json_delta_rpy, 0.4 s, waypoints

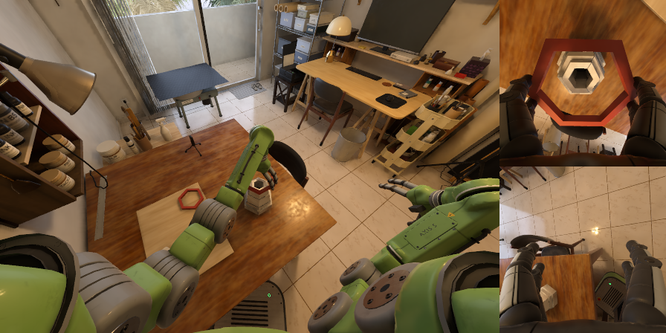R 398 -520 326, 44 -15 -88, -81 -48 -33, 126, tips 18 -74 147, 18 74 147, -18 74 147, -18 -74 147. L 556 -24 223, 1 0 -100, 46 89 0, 126, tips 19 79 143, 18 -79 143, -18 -80 142, -18 79 143. Base. Camera 109 -1 860, 63 2 -78, 4 -100 0

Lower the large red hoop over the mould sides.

{"right": {"position": {"x": 0.7, "y": 1.0, "z": 0.2}, "rotation": {"roll": -0.1, "pitch": 0.0, "yaw": 0.0}, "index": {"index_x": 0.0, "index_y": -0.1, "index_z": 0.0}, "middle": {"middle_x": 0.0, "middle_y": -0.1, "middle_z": 0.0}}, "left": {"position": {"x": -1.0, "y": -5.4, "z": -23.3}, "rotation": {"roll": -0.4, "pitch": 0.0, "yaw": -0.1}, "thumb": {"thumb_x": -3.0, "thumb_y": -36.0, "thumb_z": 7.0}, "index": {"index_x": 3.0, "index_y": 57.1, "index_z": 6.0}, "middle": {"middle_x": 3.0, "middle_y": 55.0, "middle_z": 7.0}, "ring": {"ring_x": 3.0, "ring_y": -58.0, "ring_z": 6.0}}, "base": {"forward": 0.2, "left": 0.1, "turn_left": 0.0}}
